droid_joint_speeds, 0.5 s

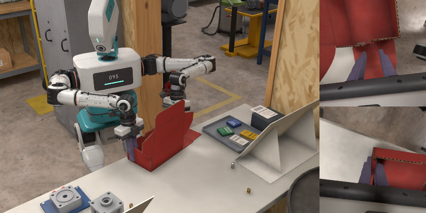R joints 104 15 -100 73 102 -83 -148, 551 -47 848, 10 5 -99, -43 90 0, 9. L joints 100 53 -89 113 92 -82 -6, 472 189 861, 23 -15 -96, -90 -41 -15, 36. Torso joints 214. Base. Camera 1782 -432 1812, -81 34 -49, 39 92 -2

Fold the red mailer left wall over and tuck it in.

[0.00, 0.00, 0.00, 0.00, 0.00, 0.00, 0.00, 0.95, -0.16, 1.10, 0.20, 0.59, 0.37, 0.40, -0.54, 0.34, 0.000, 0.000, 0.000, 0.000]
